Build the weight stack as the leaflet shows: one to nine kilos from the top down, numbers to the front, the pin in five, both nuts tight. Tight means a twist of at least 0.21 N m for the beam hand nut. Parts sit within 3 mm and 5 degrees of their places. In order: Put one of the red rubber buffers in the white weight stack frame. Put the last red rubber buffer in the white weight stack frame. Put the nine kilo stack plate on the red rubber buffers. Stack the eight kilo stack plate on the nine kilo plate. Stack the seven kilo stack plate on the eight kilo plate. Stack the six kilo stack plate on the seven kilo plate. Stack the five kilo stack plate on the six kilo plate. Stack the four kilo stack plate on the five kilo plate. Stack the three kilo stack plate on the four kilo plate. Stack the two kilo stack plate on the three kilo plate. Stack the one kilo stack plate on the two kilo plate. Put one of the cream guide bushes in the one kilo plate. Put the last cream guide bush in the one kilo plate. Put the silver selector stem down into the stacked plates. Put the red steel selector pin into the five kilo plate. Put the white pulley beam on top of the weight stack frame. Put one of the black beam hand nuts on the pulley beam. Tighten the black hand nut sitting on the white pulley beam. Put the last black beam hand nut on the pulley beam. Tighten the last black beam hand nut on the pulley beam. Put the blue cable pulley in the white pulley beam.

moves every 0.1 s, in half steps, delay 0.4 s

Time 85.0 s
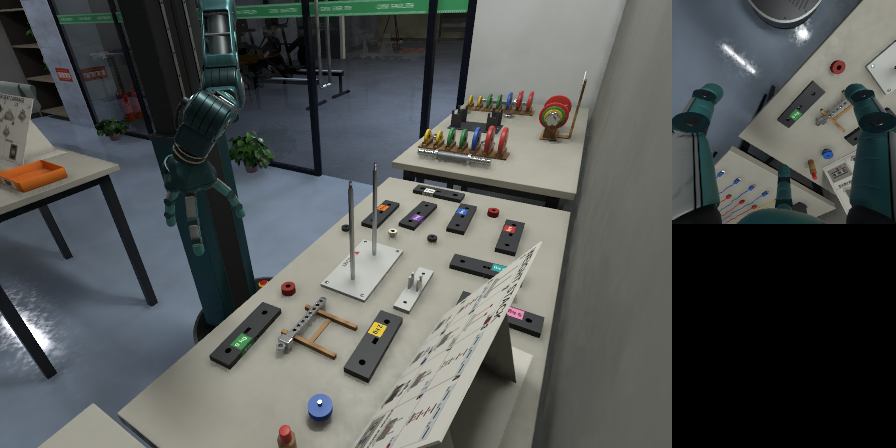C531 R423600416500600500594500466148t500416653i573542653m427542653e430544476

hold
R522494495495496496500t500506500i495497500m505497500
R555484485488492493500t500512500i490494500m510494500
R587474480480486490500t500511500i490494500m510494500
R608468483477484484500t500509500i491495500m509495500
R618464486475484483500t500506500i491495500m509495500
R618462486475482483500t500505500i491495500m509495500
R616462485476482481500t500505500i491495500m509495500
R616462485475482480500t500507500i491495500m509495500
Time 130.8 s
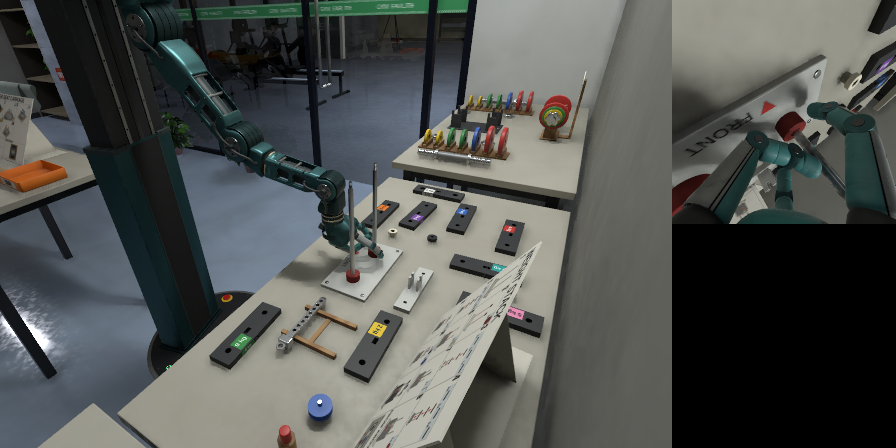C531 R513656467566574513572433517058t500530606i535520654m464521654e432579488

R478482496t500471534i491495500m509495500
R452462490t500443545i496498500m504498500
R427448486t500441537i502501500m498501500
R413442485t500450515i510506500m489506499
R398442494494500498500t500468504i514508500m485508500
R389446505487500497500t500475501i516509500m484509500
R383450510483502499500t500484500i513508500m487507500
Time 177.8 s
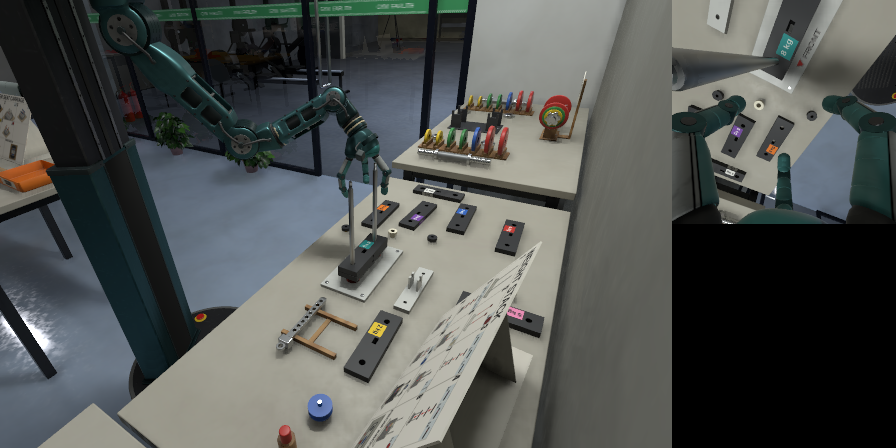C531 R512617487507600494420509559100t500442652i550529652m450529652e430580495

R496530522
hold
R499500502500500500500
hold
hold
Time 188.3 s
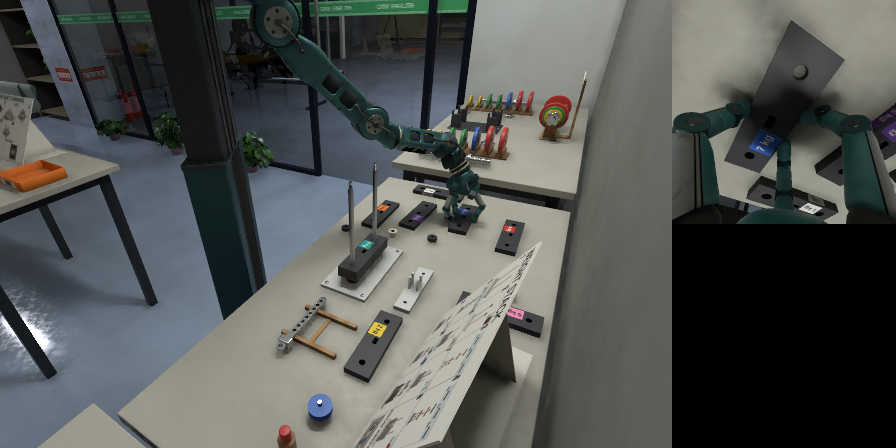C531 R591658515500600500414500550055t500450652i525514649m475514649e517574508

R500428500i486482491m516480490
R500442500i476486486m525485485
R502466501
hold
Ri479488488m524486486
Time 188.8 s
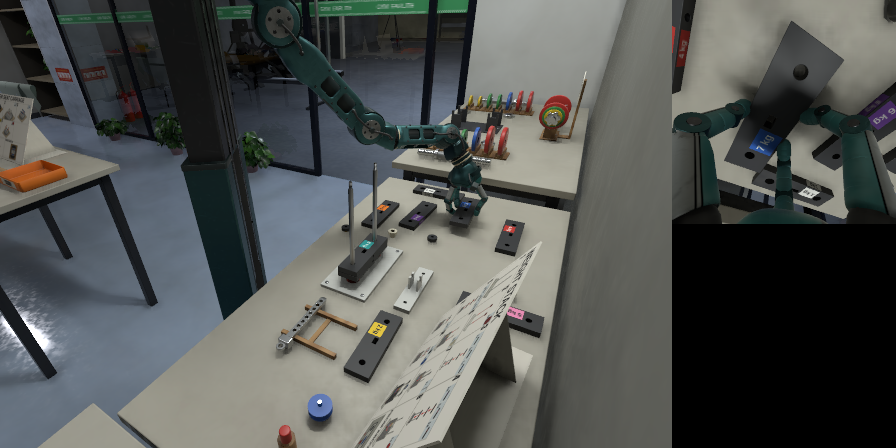C531 R591649515500600500414500551055t500450652i525514650m475514650e513578507

hold
R498490499
R498480499e498490499
R500466500e498474499
R500454500e500462500
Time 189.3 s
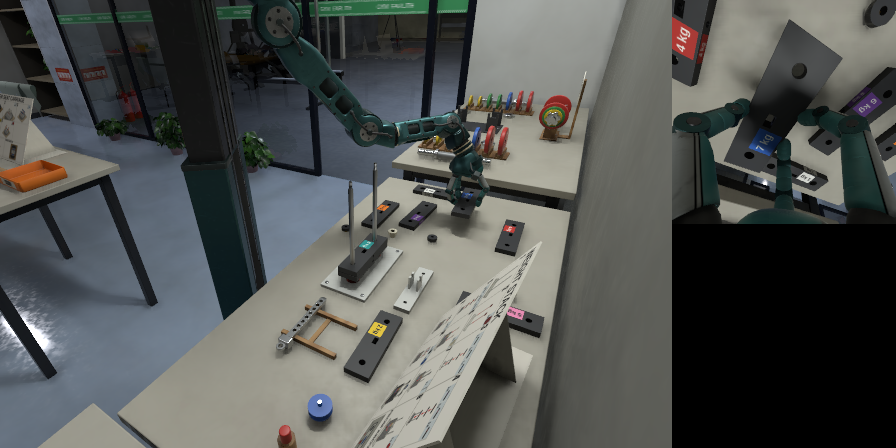C531 R591643515500600500414500551053t500449652i523513649m477514649e512579507

R497450500i479487489m523486487e497460500
R497458500i480487489m522486487e497462500
R497474500i480487489m522485487e500476500
Rt500539488i480487488m522485487
Ri480487488m522485487
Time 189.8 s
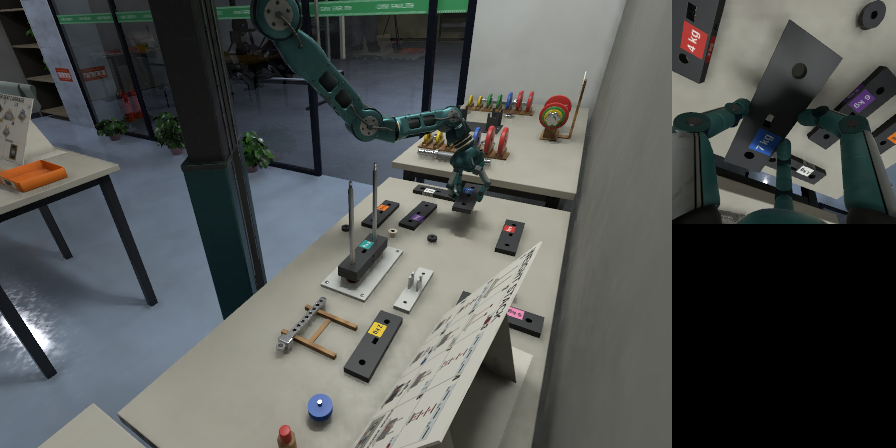C531 R591637515500600500414500550053t500449652i523513649m477514649e512574507

Ri480487488m522485487
Ri480486488m522485487
Ri480486488m522485487
Ri480486488m522485487 B497500501
R500492500i480486488m521484487 B488500503
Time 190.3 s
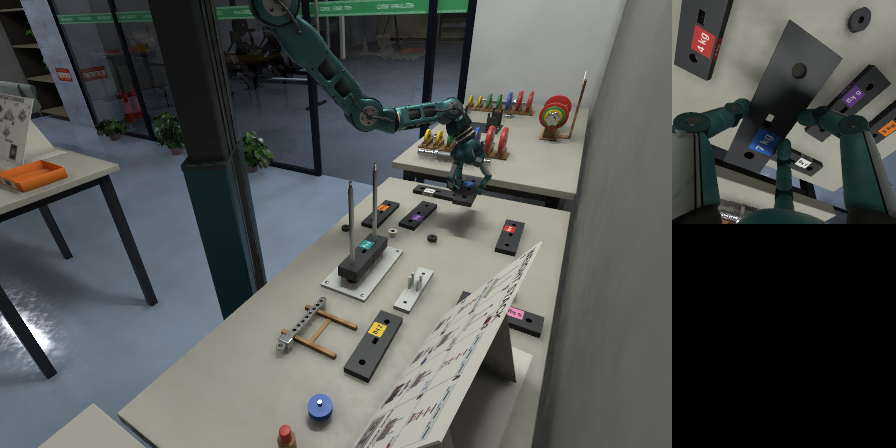C531 R591633515500600500414500551053t500449652i523513649m477513649e512568507

Ri481486488m521484487 B477500506
Ri481486488m521484487 B466500508
Ri481486488m521484487 B456500511
Ri481486488m521484487 B447499514
Ri481485488m521484487 B441499516
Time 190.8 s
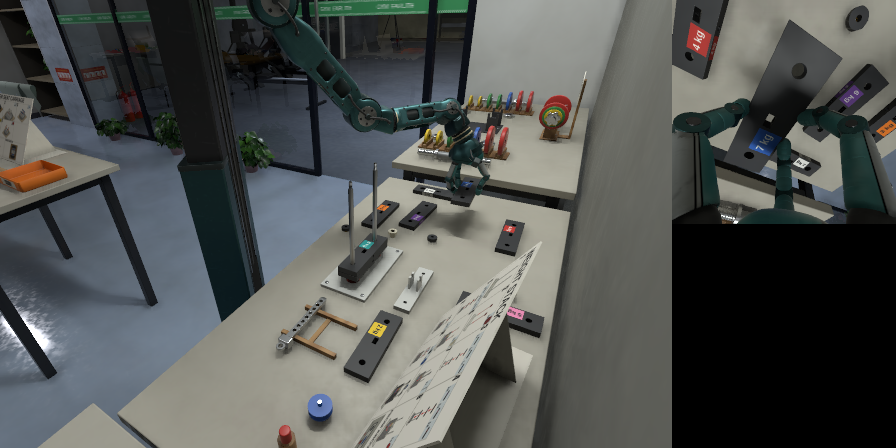C531 R588633516499600500413500550053t500449652i523513649m477513649e510568507

Ri481485488m521484487 B437499515
R498492499500500497500i481485488m521483487 B436499515
Ri481485488m520483487 B436499516
Ri481485488m520483487 B437499515
Ri481485488m520483487 B441499514
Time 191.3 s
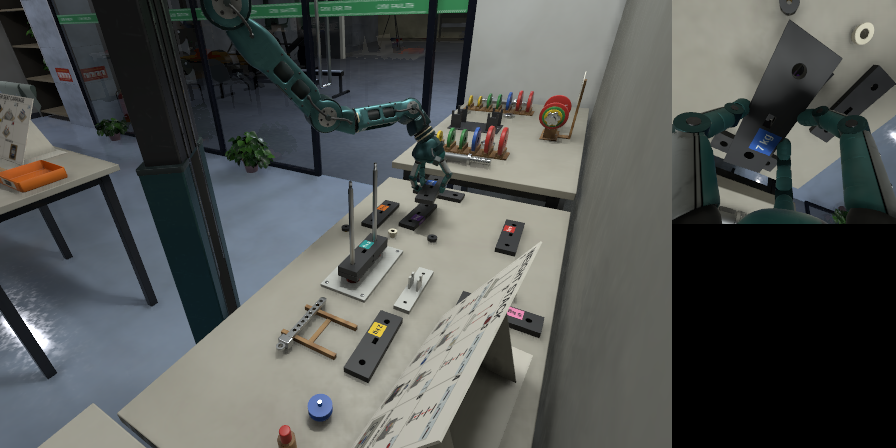C531 R559633521500600500411500546053t500449652i523513649m477513649e484568508

Ri482485488m520483487 B448499512
Ri482485489m520483487 B457500510
Ri482485489m520483487 B466500507
Ri482485489m520483487 B476500506
Ri482485489m520483487 B488500504
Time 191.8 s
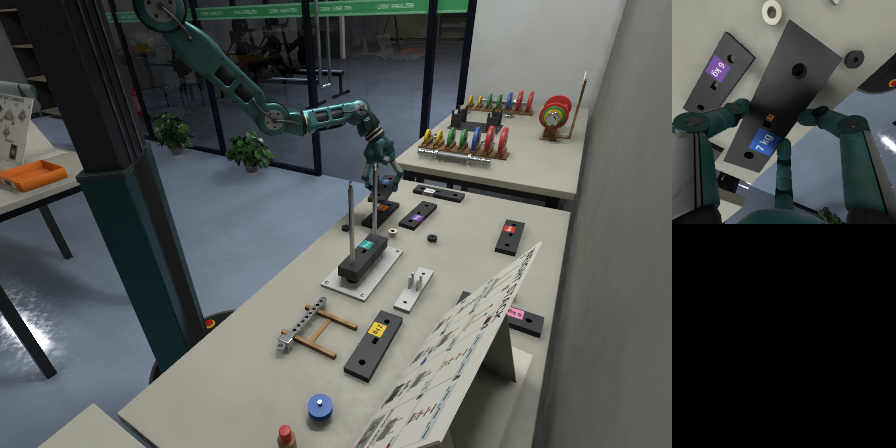C531 R523632525500600500409500540053t500449652i523513649m477513649e449568508

Ri482484489m520483487
Ri482484489m520482487
Ri482484489m519482487
Ri483484489m519482487
Ri483484489m519482487
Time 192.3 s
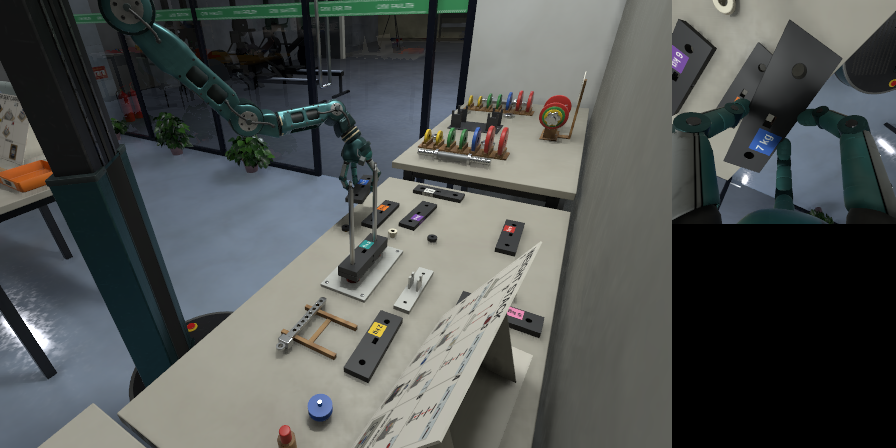C531 R508632526501600500408501539053t500449652i523513649m477513649e432568507

Ri483484489m519482487
Ri483484489m519482487
Ri483484489m519482487
Ri483484489m519482487
R498492499i483484490m519482488
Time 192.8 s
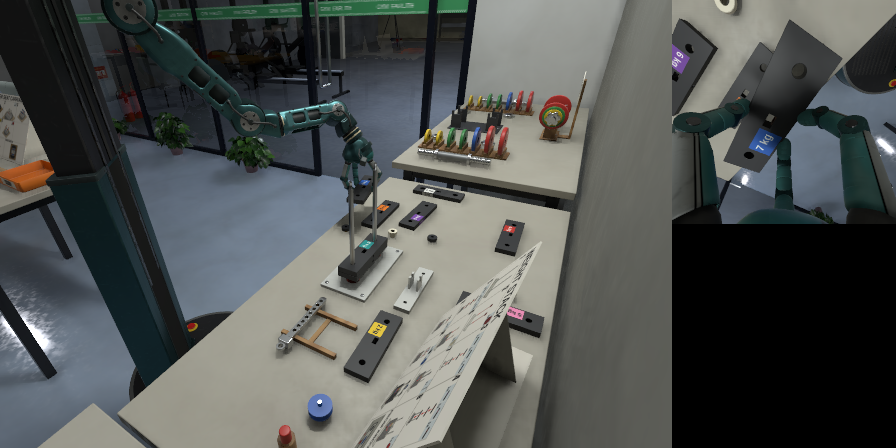C531 R509632526500600500408500539053t500449652i523513649m477513649e432568507

R499476482498502499500i483484490m519482488
R503452457498506499500i484484490m519482488
R501428434498508499500i484484489m518482488
R487414419498508499500i484484489m518482488
R477408413498508499500i484484490m518482488
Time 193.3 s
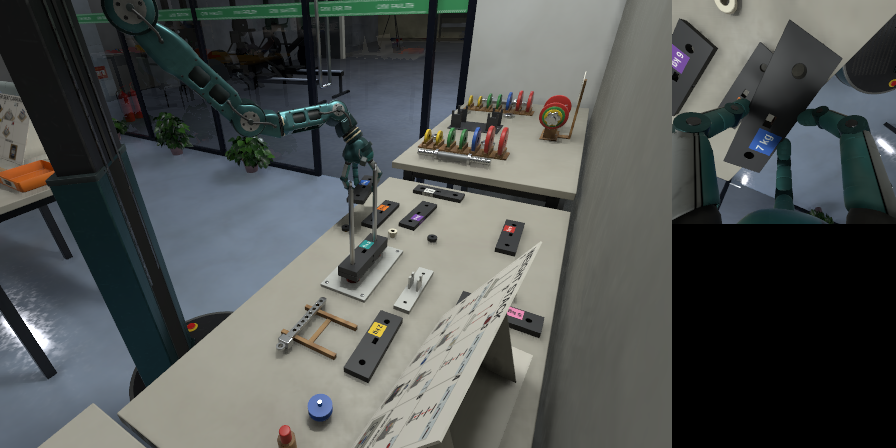C531 R509632526500600500408500539053t500449652i523513649m477513649e432568507

R472406412500508500500i484484490m518482488
R471404414500506500500i484484490m518482488
R470406412497506500500i484484490m518482488
R470410412497506500500i484484490m518481488
R470410412498506499500i484484490m518481488
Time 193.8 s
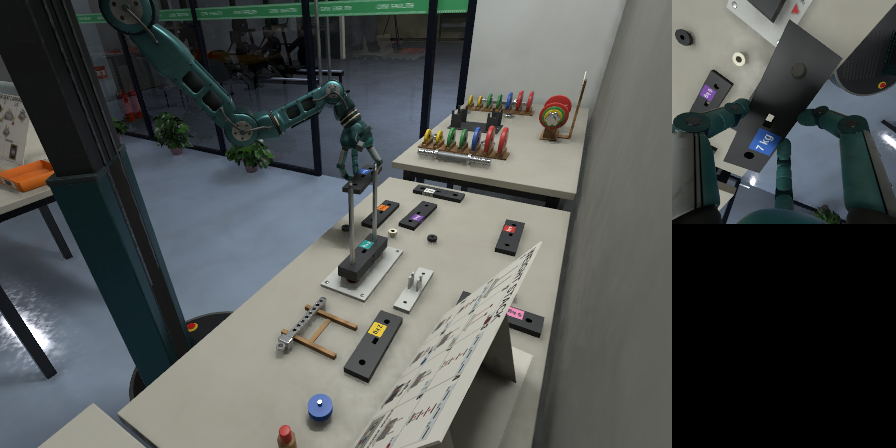C531 R507613506500600499411501545053t500449652i523513649m477513649e429572500

R469410410498506499500i485484490m518481488
R472410409500506500500i485484490m518481488
R476424415500506503500i485484490m517481488
R481444421502506504500i485484490m517481488
R488478445i485484490m517481488
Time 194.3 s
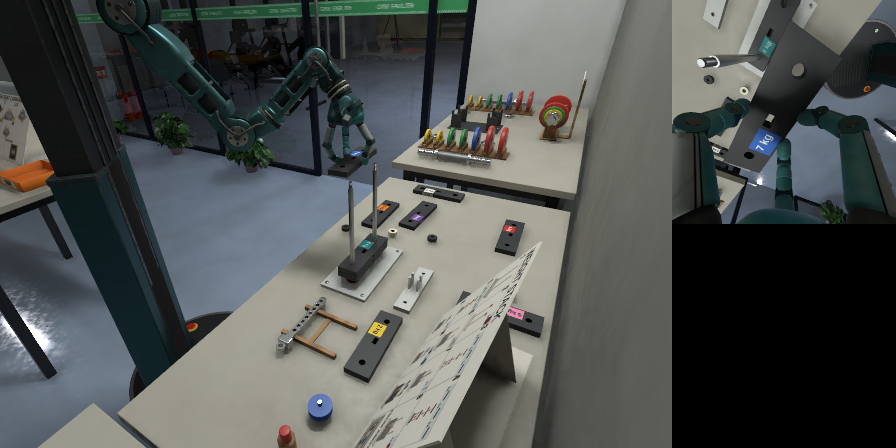C531 R499589483501600499413501550053t500449652i523513649m477513649e430572490

R495512473499502502500i485484490m517481488
R498524496499500502500i485484490m517481488
Ri485484490m517481488
Ri486484490m517481488
R497492500i486484490m517481488
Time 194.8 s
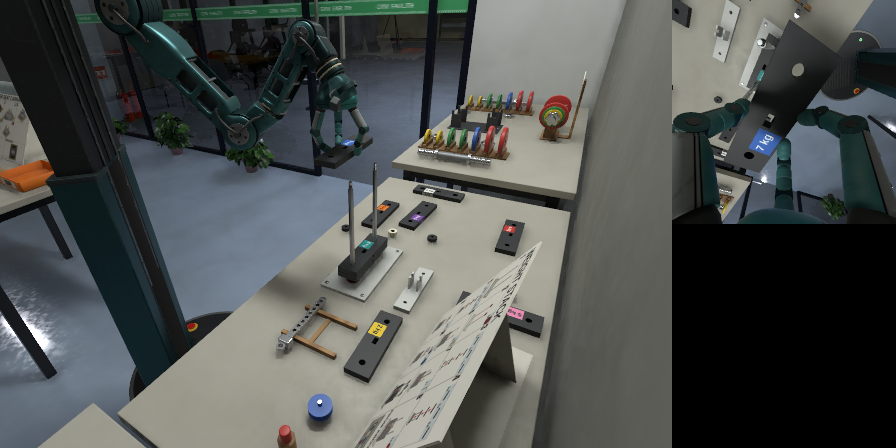C531 R494577463498600501416498554053t500449652i523513649m477513649e436568479

Ri486484491m517481489
R512494491i486484491m516481489
R534492479i486483491m516481489
R542492472i486483491m516481489
R537494476i486483491m516481489
